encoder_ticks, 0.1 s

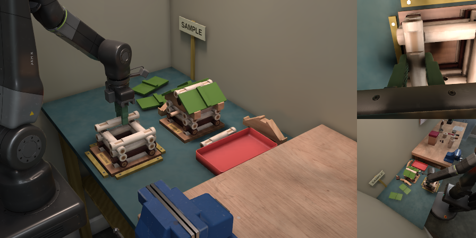R joints -20 22 111 0 47 23, 404 54 102, -1 0 -100, -6 -100 0, 25. Torso joints 447. Base. Camera -93 -884 743, 52 67 -52, 79 -62 -1
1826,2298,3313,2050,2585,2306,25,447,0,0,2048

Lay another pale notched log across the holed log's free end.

1826,2310,3318,2050,2566,2306,0,447,0,0,2048
